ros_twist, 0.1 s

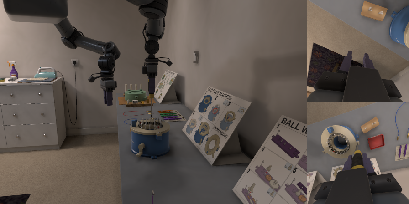R 486 53 272, 0 0 -100, 39 92 0, 30. L 311 213 191, 0 -1 -100, 0 -100 1, 36. Base. Camera -47 -936 473, 47 85 -23, 88 -48 1

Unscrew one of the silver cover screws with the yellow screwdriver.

right_twist: {linear: {x: 0.000, y: 0.011, z: -0.002}, angular: {x: -0.03, y: 0.00, z: -2.07}}
right_gripper: {position: 0.000}
left_twist: {linear: {x: 0.000, y: 0.000, z: 0.000}, angular: {x: 0.00, y: 0.00, z: 0.00}}
left_gripper: {position: 0.036}
cmd_vel: {linear: {x: 0.000, y: 0.000}, angular: {z: 0.00}}
